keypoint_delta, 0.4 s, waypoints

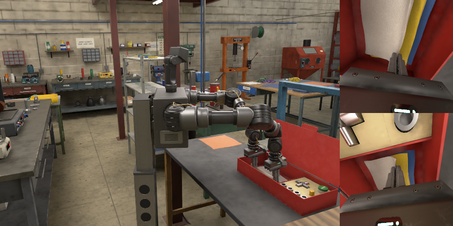R 563 722 1317, 12 99 4, -93 12 -35, 2. L 498 722 1488, 11 99 5, -93 12 -35, 3. Base. Camera 773, -1 25 97, 100 3 0

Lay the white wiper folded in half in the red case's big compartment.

R494506498502500502494500498 L494506498493500497502500501 B500500500
